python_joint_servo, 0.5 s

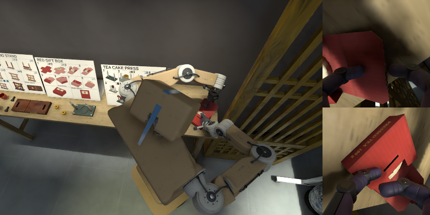R joints 84 8 -107 103 -41 -25 108, 354 53 45, 22 50 -83, 33 77 55, 0, tips 0 0 146, 0 11 108. L joints 93 -7 -132 44 -59 30 -21, 497 133 26, 0 1 -100, 99 17 0, 32, tips 0 25 131, 0 -24 131. Torso joints 495. Base. Camera -91 -234 1148, 23 42 -88, 82 -56 -5
right.servo_j([1.461, 0.134, -1.875, 1.802, -0.722, -0.442, 1.880])
right.gripper.move(0.000)
right.move_thumb(0.000, 0.000, 0.146)
right.move_index(0.000, 0.011, 0.108)
left.servo_j([1.624, -0.129, -2.298, 0.771, -1.037, 0.518, -0.370])
left.gripper.move(0.032)
left.move_thumb(0.000, 0.025, 0.131)
left.move_index(0.000, -0.024, 0.131)
torso.move(0.495)
base.move(0.000, 0.000, 0.000)

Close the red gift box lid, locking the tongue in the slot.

right.servo_j([1.455, 0.131, -1.879, 1.795, -0.722, -0.443, 1.878])
right.gripper.move(0.006)
right.move_thumb(0.000, -0.010, 0.150)
right.move_index(0.000, 0.012, 0.108)
left.servo_j([1.685, -0.016, -2.183, 1.041, -1.079, 0.405, -0.356])
left.gripper.move(0.006)
left.move_thumb(0.000, 0.014, 0.125)
left.move_index(0.000, -0.002, 0.122)
